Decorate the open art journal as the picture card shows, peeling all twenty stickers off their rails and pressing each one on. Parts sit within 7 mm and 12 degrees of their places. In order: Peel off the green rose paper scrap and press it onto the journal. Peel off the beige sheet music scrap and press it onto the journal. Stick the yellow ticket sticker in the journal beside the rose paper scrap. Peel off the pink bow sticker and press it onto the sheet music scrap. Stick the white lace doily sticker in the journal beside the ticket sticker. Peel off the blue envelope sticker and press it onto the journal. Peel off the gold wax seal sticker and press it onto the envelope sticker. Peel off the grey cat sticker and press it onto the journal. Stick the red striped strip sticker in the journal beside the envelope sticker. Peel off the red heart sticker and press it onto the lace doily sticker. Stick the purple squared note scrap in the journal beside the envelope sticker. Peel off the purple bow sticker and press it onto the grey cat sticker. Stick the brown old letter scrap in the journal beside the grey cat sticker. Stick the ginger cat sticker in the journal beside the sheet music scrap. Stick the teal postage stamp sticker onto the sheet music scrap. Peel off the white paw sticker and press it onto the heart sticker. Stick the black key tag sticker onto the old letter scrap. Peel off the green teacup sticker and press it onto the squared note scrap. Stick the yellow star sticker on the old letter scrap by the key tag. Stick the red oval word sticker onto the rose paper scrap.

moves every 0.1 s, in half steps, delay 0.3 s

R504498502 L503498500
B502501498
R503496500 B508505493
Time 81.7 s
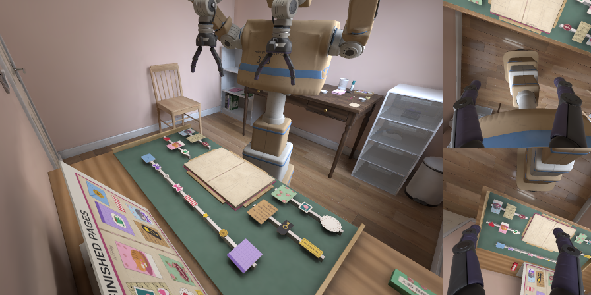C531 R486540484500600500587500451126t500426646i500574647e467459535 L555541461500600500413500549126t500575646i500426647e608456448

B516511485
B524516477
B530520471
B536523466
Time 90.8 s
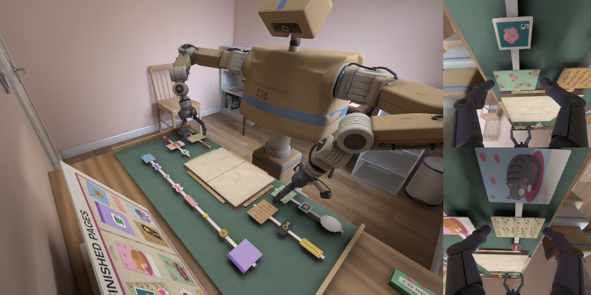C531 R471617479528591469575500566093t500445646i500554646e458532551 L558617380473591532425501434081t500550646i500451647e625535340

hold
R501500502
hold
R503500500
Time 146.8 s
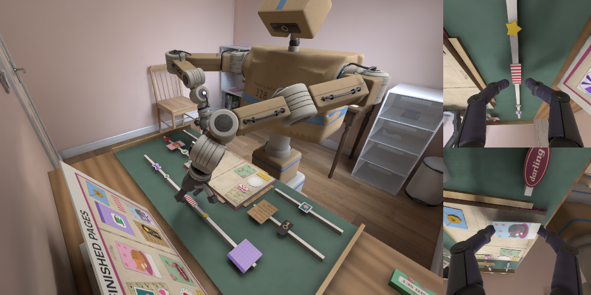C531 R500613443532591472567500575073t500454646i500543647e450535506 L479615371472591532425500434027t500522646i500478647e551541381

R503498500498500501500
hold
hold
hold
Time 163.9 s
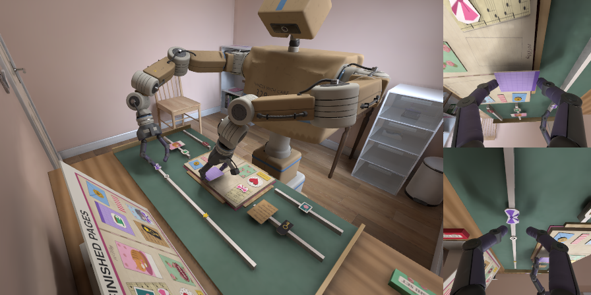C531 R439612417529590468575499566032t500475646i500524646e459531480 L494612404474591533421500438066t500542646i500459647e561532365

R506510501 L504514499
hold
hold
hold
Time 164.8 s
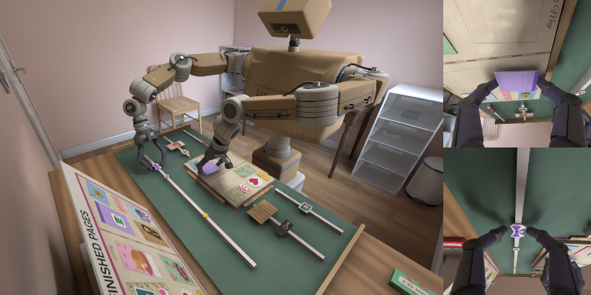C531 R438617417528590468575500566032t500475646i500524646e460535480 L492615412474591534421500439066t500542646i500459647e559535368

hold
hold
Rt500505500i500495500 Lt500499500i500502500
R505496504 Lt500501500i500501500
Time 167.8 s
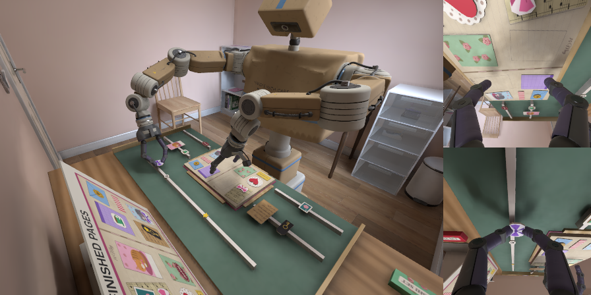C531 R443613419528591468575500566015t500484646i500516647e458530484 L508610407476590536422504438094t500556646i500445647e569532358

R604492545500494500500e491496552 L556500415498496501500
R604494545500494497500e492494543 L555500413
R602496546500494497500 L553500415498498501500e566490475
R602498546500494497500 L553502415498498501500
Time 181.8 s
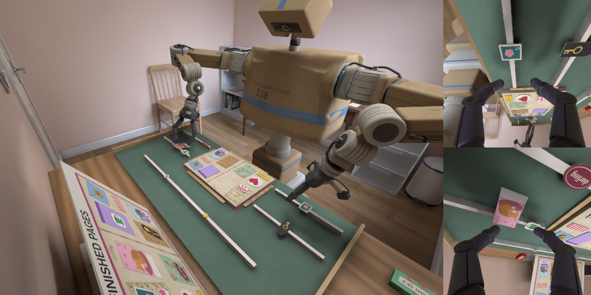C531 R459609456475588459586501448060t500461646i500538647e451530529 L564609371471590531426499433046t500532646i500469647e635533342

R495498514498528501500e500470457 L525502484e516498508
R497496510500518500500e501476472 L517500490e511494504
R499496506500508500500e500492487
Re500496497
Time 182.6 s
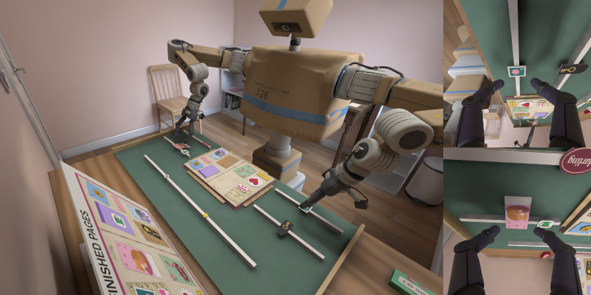C531 R456609460464587468566500425060t500461646i500538647e450524518 L571610365472591532425500434046t500532646i500469647e643533345

L500496503
R501500504 L498498504
hold
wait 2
R501518502
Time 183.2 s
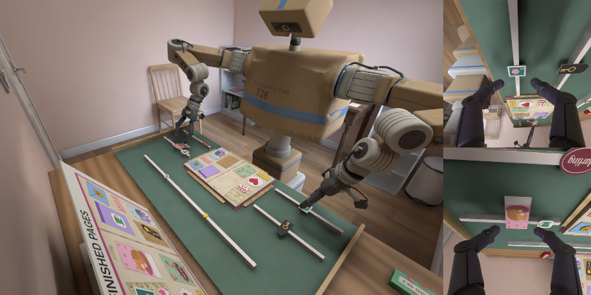C531 R457609461464587468566500425060t500461646i500538647e450524518 L571610365472591532425500434046t500532646i500469647e643532345

R501538502
R502540503
R502530503
R501518502
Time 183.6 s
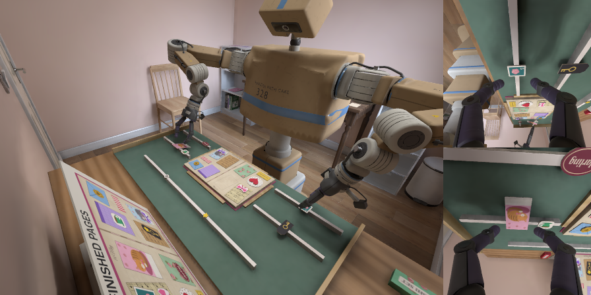C531 R457610460464587468566500425060t500461646i500538647e450525518 L571610365472591532425500434046t500532646i500469647e643532345

R501512502
hold
hold
hold
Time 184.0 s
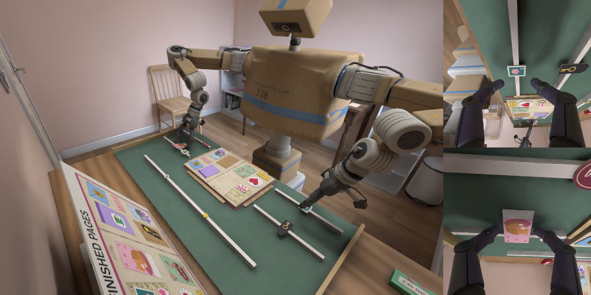C531 R456618461463587468566500425060t500461646i500538647e450531518 L571610366472591532425500434046t500532646i500469647e643532345

hold
Rt500505500i500495500
hold
R503498500t500505500i500495500
Rt500501500i500498500
Rt500503499i500495499
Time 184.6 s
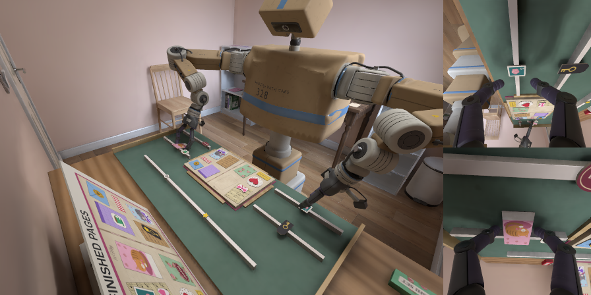C531 R457619461464587468566500425056t500464646i500536647e450532518 L571610365472591532425500434046t500532646i500469647e643532345

Rt500501500i500499500
Rt500503499i500496499
hold
Ri500496499
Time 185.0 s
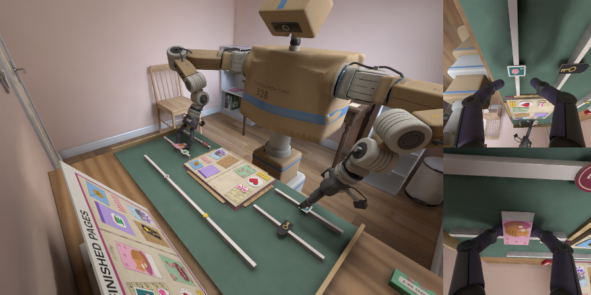C531 R457619460464587468566500425048t500467646i500532647e450532518 L571610365472591532425500434046t500532646i500469647e643532345

hold
hold
R501494502t500503500
R501488502
R501478502
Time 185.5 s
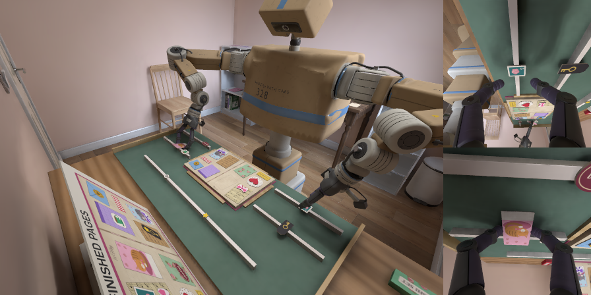C531 R457619460464587468566500425047t500468646i500531646e450532518 L571610366472591532425500434046t500532646i500469647e643532345

R500468503
R500460503
R501460502
R501474502
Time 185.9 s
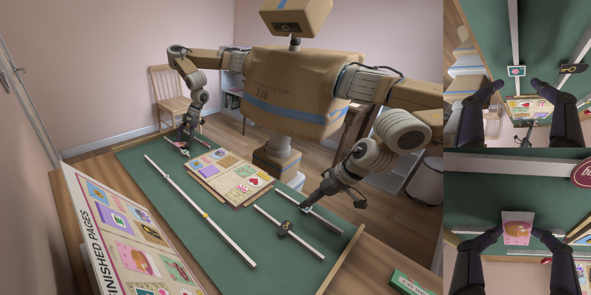C531 R457616460464587468567500425047t500468646i500531646e450530518 L571610366472591532425500434046t500532646i500469647e643532345

hold
R501496502
hold
hold
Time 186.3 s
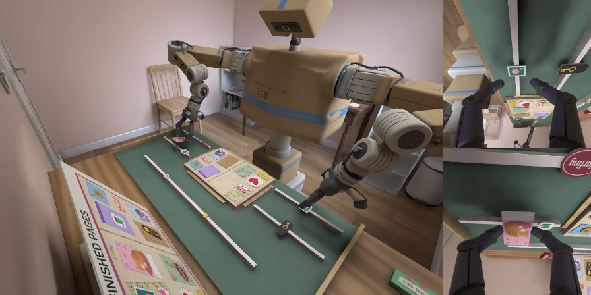C531 R457610461464587468567500425047t500468646i500531646e450525518 L571610365472591532425500434046t500532646i500469647e643532345

R493498500507500492500
R483500498514500485500
R476500498519500478500
R473502498519500476500
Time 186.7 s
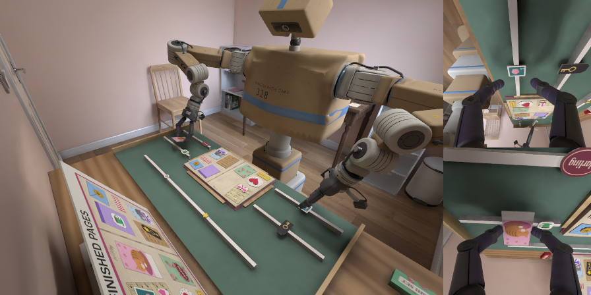C531 R457610461464588468567500425047t500468646i500531646e450525518 L571610366472591532425500434046t500532646i500469647e643532345

R476502498518500477500
R480504497516500481500
R490510500510500490500
R498518501
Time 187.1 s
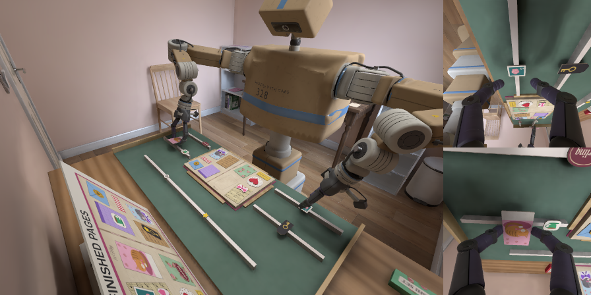C531 R452611460478596480566500425047t500468646i500531646e451524520 L571610365472591532425500434046t500532646i500469647e643532345

R501516502
R501510502
hold
hold
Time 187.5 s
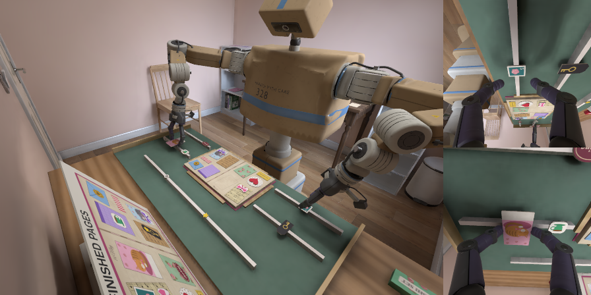C531 R450614460484598487566500425047t500468646i500531646e450525517 L571610365472591532425500434046t500532646i500469647e643532345

hold
Rt500501500i500498500
Rt500499500i500499500
Rt500498500i500502500
Rt500496500i500504500
Ri500504500
hold
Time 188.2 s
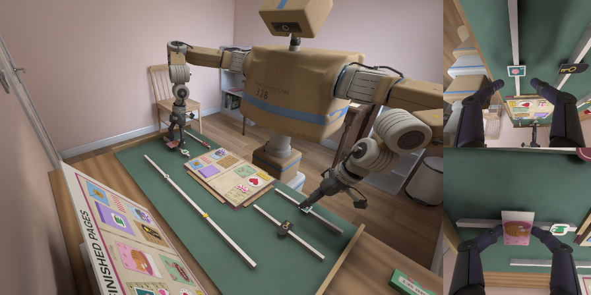C531 R450615460484598486567500425048t500467646i500532646e450526517 L571610365472591532425500434046t500532646i500469647e643532345

Ri500502500
Rt500499500
R501496502
R501490502
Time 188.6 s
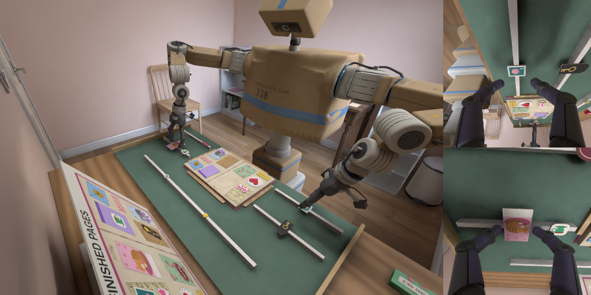C531 R450615460484598486566500425056t500464646i500536646e450526517 L571610366472591532425500434046t500532646i500469647e643532345

R501482502
R501472502e503480500
R501472502
L501496502
hold
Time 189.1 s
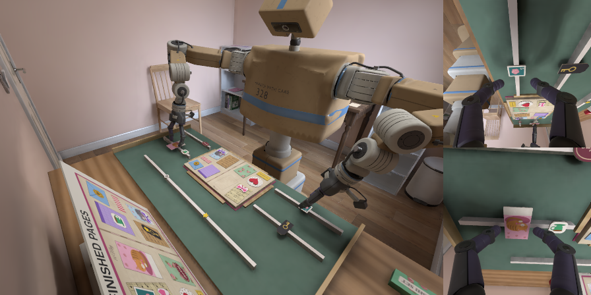C531 R450613460484598486566500425056t500463646i500536646e450525517 L571610366472591532425500434046t500532646i500469647e643532345

hold
hold
R500498503499490498500t500488500i500512500
R500498503497478500500t500485500i500515500
R500498503494470499500
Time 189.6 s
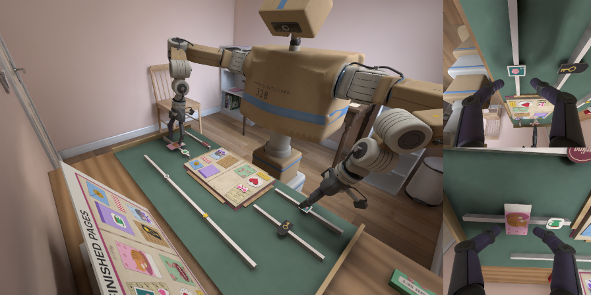C531 R450610460484598486567500425056t500463646i500536646e451522517 L571610365472591532425500434046t500532646i500469647e643532345

R501498504493464500500
R500498503493462500500
R500498503493462500500
R500498503493462500500
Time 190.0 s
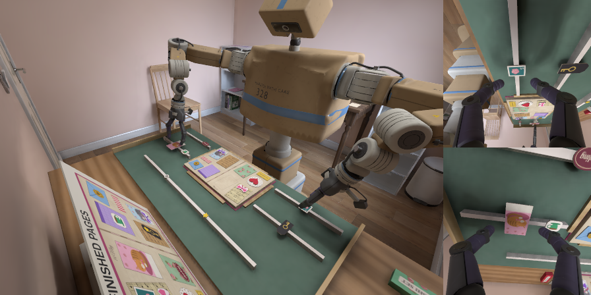C531 R450610460487598483575499434082t500450646i500548647e451523521 L571610365472591532425500434046t500532646i500469647e643532345

R500498503493462500500
R500498503493462500500
R500500503493462500500
R500500503494462502500e504498515
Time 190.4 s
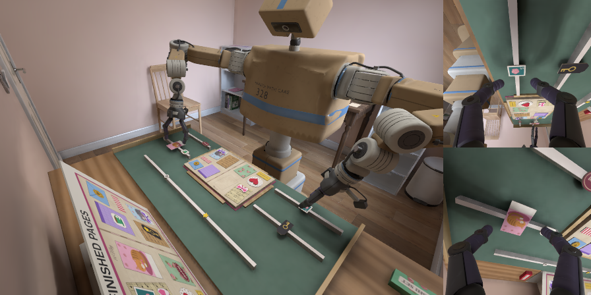C531 R450610460493596474592496461086t500448646i500551646e451526529 L571610365472591532425500434046t500532646i500469647e643532345

R500498503493462500500
R500498503493462500500
R498498501493462500500
R500500503496462501500
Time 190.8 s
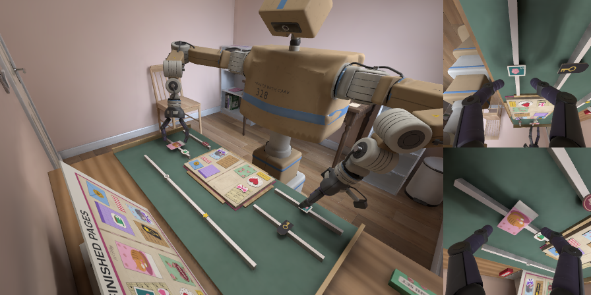C531 R450611460500595469599495487086t500448646i500551646e452526533 L571610366472591532425500434046t500532646i500469647e643533345

R500498503494462499500
R501498502493462500500
R498500501493462500500
R500500503493462500500
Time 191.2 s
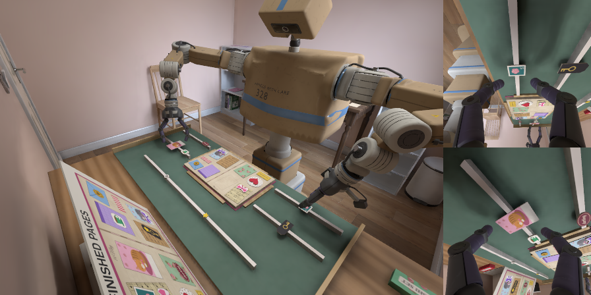C531 R449611460508594467599495511086t500448646i500551646e452527534 L571610366472591532425500434046t500532646i500469647e643533345

R500500503493462500500
R500498503494462502500
R500498500496464501500
R500498500496468501500
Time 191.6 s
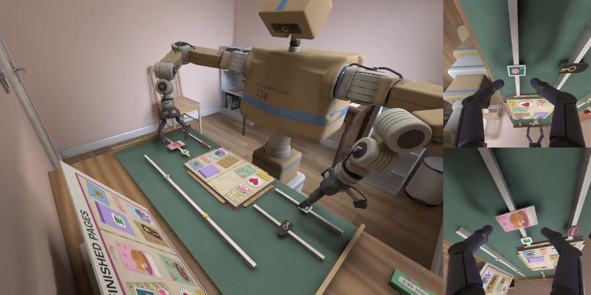C531 R449611460519592466591497541086t500448646i500551646e452527534 L571610366472591532425500434046t500532646i500469647e643533345

R500502500496472501500
R501514502497484500500
R501526502
R501528502
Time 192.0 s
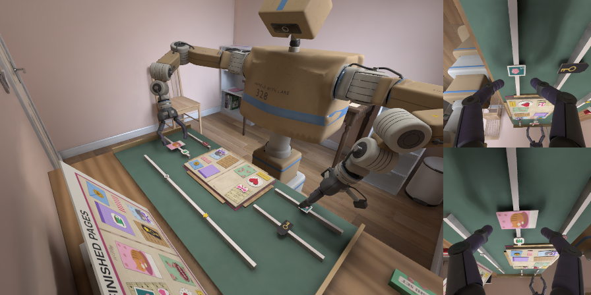C531 R449611460527591468578499562086t500448646i500551646e451527530 L571610365472591532425500434046t500532646i500469647e643533345

R501520502
hold
R501500502
hold
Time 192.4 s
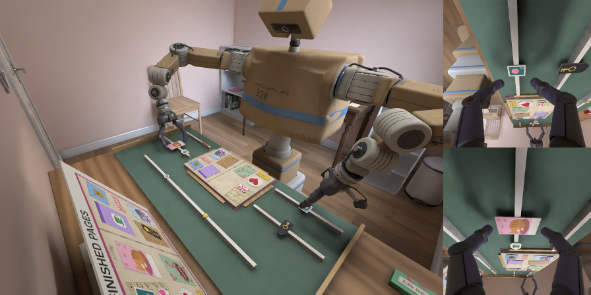C531 R449616460529590469575499566086t500448646i500551646e451529528 L571610366472591532425500434046t500532646i500469647e643533345

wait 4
R502496499
hold
hold
hold
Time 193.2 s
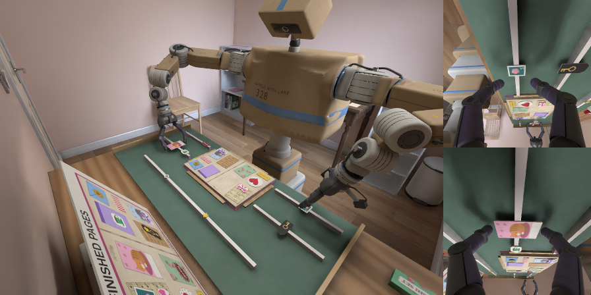C531 R449617460528591468575499566086t500448646i500551646e451530528 L571610366472591532425500434046t500532646i500469647e643533345

Rt500507500i500494500
R501498504
hold
Rt500501500i500496500
hold
Rt500497500i500499500
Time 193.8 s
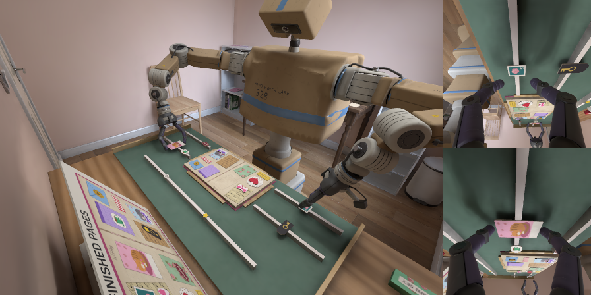C531 R449617460528591468575499566078t500453646i500547646e451530528 L571610366472591532425500434046t500532646i500469647e643533345

Rt500499500i500496500
hold
Rt500502500i500495500
Rt500503500
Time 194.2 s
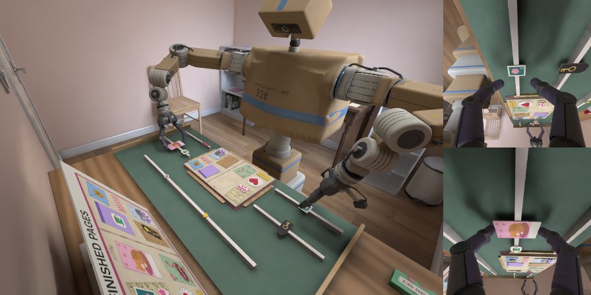C531 R449617460528591468575499566075t500453646i500545646e451530528 L571610366472591532425500434046t500532646i500469647e643533345

Ri500496500
Rt500504500
Ri500496500
R501496502t500503500e500492493
R501492502 L501498502
R503484500
R504476502 L501500502
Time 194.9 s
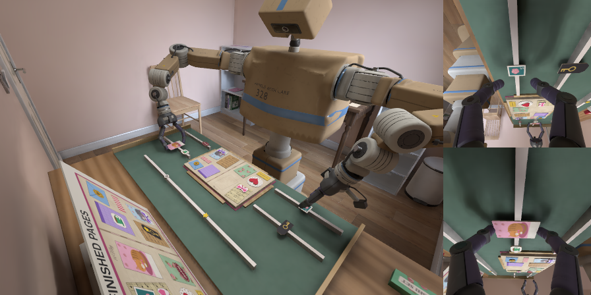C531 R449617460528591468575499566073t500453646i500543646e451530528 L571610366472591532425500434046t500532646i500469647e643533345

R514474489
R532480466
R552488443500502500500 L501500502
R569492428500504500500
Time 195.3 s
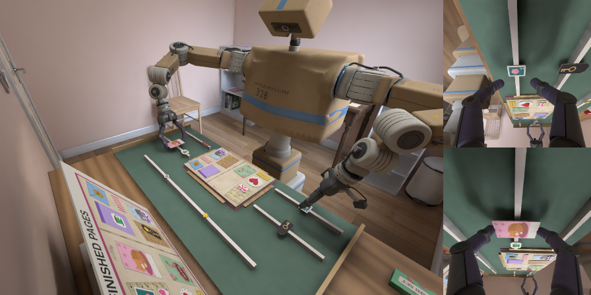C531 R449614460528591468575500566073t500453646i500543646e451528529 L571610366472591532425500434046t500532646i500469647e643533345

R577492419
R579492418500504500500
R577492417498504501500e501498422 L501500502
R577496419498504501500e506498418
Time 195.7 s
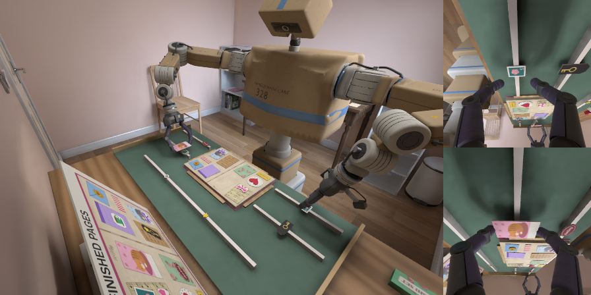C531 R461612448528591468576499565073t500453646i500543646e450527522 L571610366472591532425500434046t500532646i500469647e643533345

R579496418497504500500e512500413
R579496418499504498500 L501498502
R575496421499504498500
R575498421500504500500 L502500503
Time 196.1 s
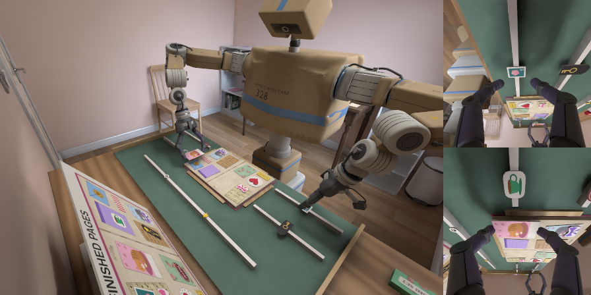C531 R477611430526591468578500563073t500453646i500543646e451527507 L571611365472591532425500434046t500532646i500469647e643533345

R577500419498504501500
R577500419498504501500
R571502424 L500506503
R563502435497504500500 L500522503
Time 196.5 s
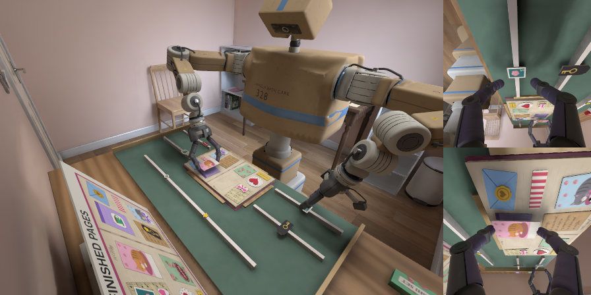C531 R493611413526591467580499560073t500453646i500543646e456528488 L571611365472591532425500434046t500532646i500469647e643534345

R544506455 L500528503
R522514479 L500524503
R504516499 L500514503
R499508506500500500500 L501504504
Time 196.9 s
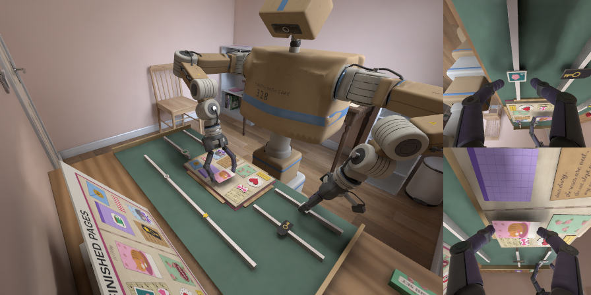C531 R507612398525591466581500559073t500453646i500543646e466530471 L571614365472591532425501434046t500532646i500469647e643534344

hold
hold
hold
hold
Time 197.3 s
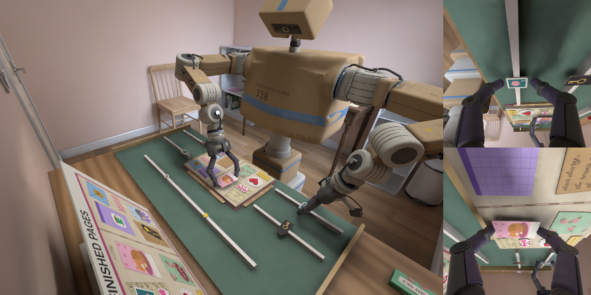C531 R508615397525591466581500558073t500453646i500543646e469533468 L571617366472591532425500434046t500532646i500469647e642536344

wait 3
Rt500501500i500498500 Lt500495500i500505500
Rt500501500i500500501
Rt500498500i500502500 Lt500495500i500505500
Rt500495500i500504500 Lt500495500i500505500
Lt500497499i500504499
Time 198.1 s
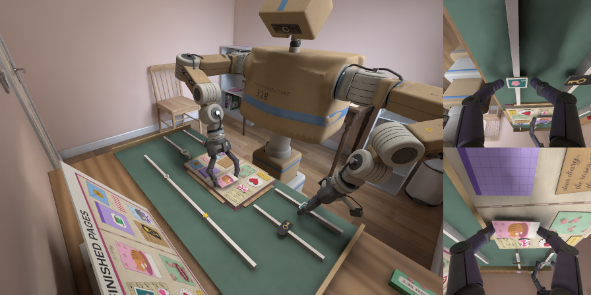C531 R508615397525591466581500558073t500453646i500543646e469533468 L571617365472591532425500434044t500531646i500470647e642536344

Rt500498500i500505500 Li500504499
Rt500501500 Lt500497499i500504499
hold
R502494506
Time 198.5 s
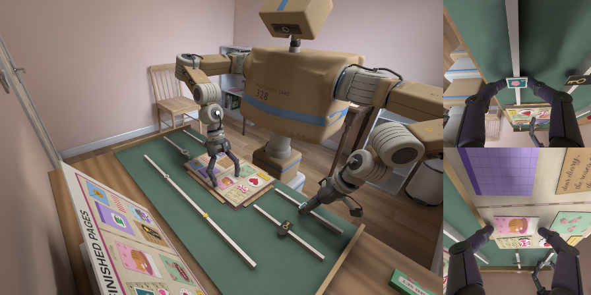C531 R508615397525591466581500558080t500449646i500546647e469533468 L571617365472591532425500434033t500525646i500475647e642536344

R508488511
R524486519500500497500
R544488532504500495500
R546494535505500494500
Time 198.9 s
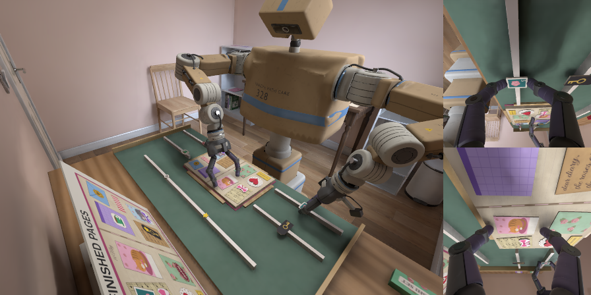C531 R508615397525591466581500558083t500450646i500549647e469533468 L571617365472591532425500434033t500525646i500475646e642536344

R534498525
R515504514
R506508508
R502508506
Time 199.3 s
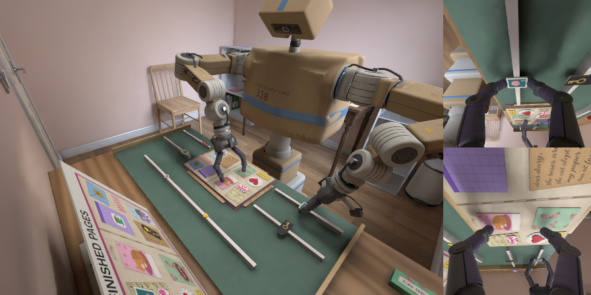C531 R515613402527591468581496558083t500450646i500549647e468532468 L571617365472591532425500434033t500525646i500476646e642536344

R500504503
hold
R501502502502500499500
hold
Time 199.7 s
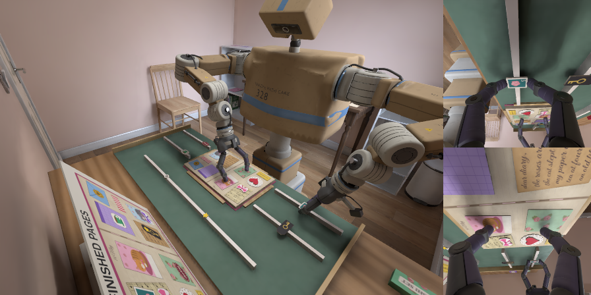C531 R517615404528591468581496558083t500450646i500549647e468533468 L571617365472591532425500434033t500525646i500476646e642536344

hold
R500484503t500513500i500489500 L500494503
R495470504 L500488503
R472470503499498498500i500489500 L500478503
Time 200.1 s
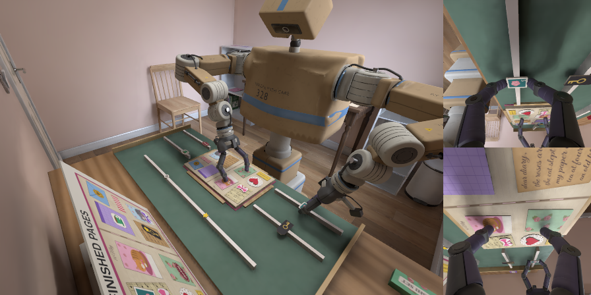C531 R517615403527591468581496558083t500450646i500549647e468533468 L571617366472591532425500434033t500525646i500476646e642536344

R445482504t500511500i500488500 L498470504
R421490502498496501500t500511500i500488500 L477474510500502500500
R408494501t500511500i500488500 L452484516
R400494500498496501500t500501500i500495500 L430490520500504500500
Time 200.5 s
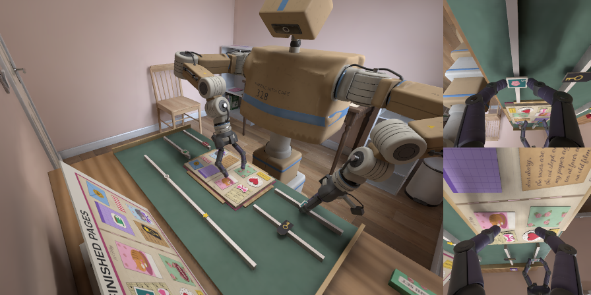C531 R514610404528590468581495559060t500463646i500539647e467531470 L571615365472591532425500434032t500525646i500476646e642535344

R398494501498494501500t500503499i500495499 L420490523500506500500
R401496502500494503500t500504500i500495500 L418488524
R402498503500496503500t500504500i500495499 L416490525498504501500
R401498502498496504500t500502500 L416492525498504501500
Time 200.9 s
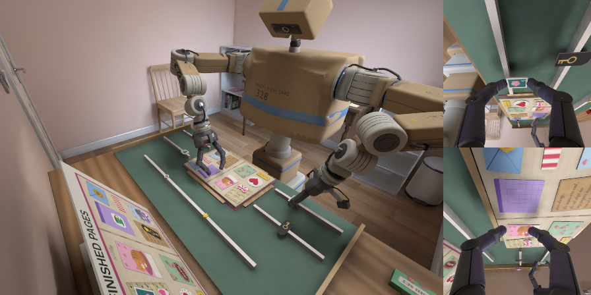C531 R492610403529590468579496561039t500472646i500527647e461530477 L558612369473591533423501436032t500525646i500476646e629533341

R403500501t500501500 L418494527498504501500e408490504
R401502502498496504500t500502499i500497499 L416494525498504501500
R405504504t500501500i500498500 L418496524500504503500
R417504503498496501500t500502500i500498500 L419500526501504502500
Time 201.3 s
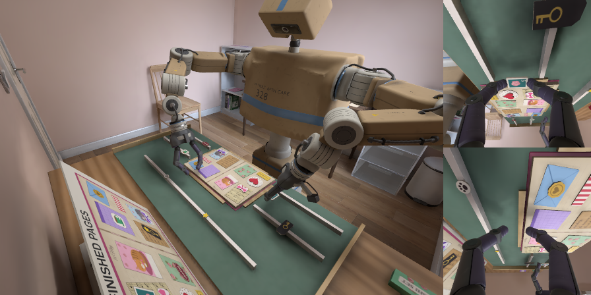C531 R474610402528591469577498564030t500476646i500523646e461529478 L543611372474591533422501438032t500525646i500476646e615533340

R431504502 L419500526500504500500
R461514502498498504500t500499501i500501501 L427498523498504501500
R487526502t500499501 L439500519
R502528503t500499500 L466510511
